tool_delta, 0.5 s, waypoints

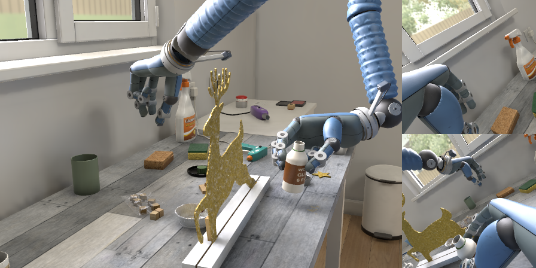R 230 329 1035, -52 42 -74, -83 -4 56, 43, tips 23 40 197, 41 107 199, 11 110 199, -19 69 90. L -139 251 1263, -20 94 27, 63 33 -71, 35, tips 26 -44 198, 42 -105 200, 11 -105 199, -18 -65 106. Camera 441, 0 24 97, 100 1 0

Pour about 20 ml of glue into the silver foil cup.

R521561467513491479485t505539489i498478493m499482494r500500500 L437472448520506516501t500500500i500500500m500500500r500500500
